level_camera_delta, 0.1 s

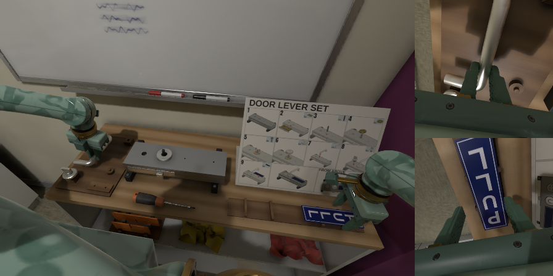R 390 527 242, 1 100 0, 15 0 99, 63. L -403 533 460, -16 99 4, 97 17 -18, 18. Base. Camera 584, 1 69 72, 100 -1 0

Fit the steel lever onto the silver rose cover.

R500500500 L513453502498500490482 B500500500
